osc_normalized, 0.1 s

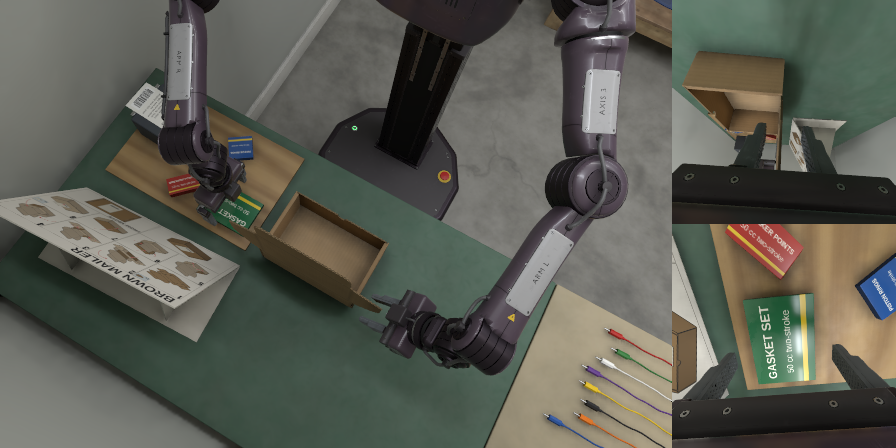R 531 -220 869, 0 0 -100, -100 0 0, 110. L 597 185 957, 0 -71 -71, 100 0 0, 40. Base. Camera 773 167 1974, -27 -13 -95, -51 86 3

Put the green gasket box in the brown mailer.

[0.000, 0.003, -0.067, 0.000, 0.000, 0.000, -0.95, 0.000, 0.000, 0.000, 0.000, 0.000, 0.000, 0.27, 0.000, 0.000, 0.000]
